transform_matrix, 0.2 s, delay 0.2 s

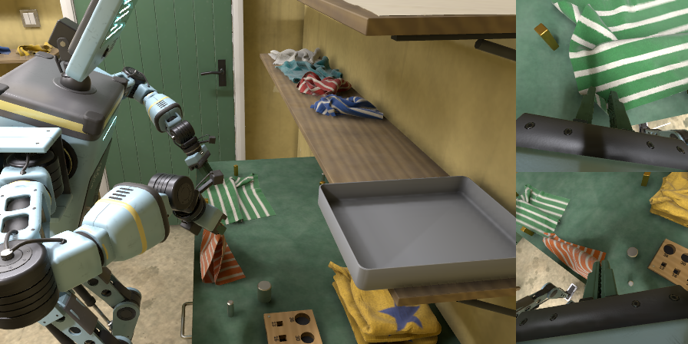R 426 -243 1020, 43 45 -78, 71 -70 -1, 2. L 399 355 829, 46 -17 -87, -34 -94 0, 22. Base. Camera 434 -1056 1600, 9 88 -47, 99 -10 0
right matrix: 0.550 0.713 0.434 0.426 0.555 -0.701 0.449 -0.243 0.624 -0.006 -0.781 1.020; gripper: 0.002
left matrix: 0.821 -0.338 0.460 0.399 -0.294 -0.941 -0.167 0.355 0.490 0.002 -0.872 0.829; gripper: 0.022
base: 0.000 0.000 0.000

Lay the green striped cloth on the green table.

right matrix: 0.550 0.714 0.434 0.430 0.555 -0.700 0.449 -0.242 0.624 -0.006 -0.781 1.019; gripper: 0.003
left matrix: 0.820 -0.340 0.460 0.395 -0.296 -0.940 -0.168 0.356 0.490 0.002 -0.872 0.838
